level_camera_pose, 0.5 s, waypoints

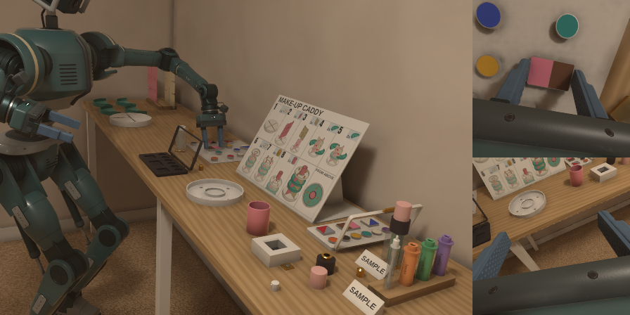R -371 285 1009, 92 35 19, 20 1 -98, 110. L -55 487 1652, 16 95 -27, -87 1 -49, 53. Base. Camera 509, 2 31 95, 100 -7 0
R407571502592535519520501402110 L486622663516595473413501451053 B500500500

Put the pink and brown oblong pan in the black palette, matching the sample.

L481597660523595480434500425049
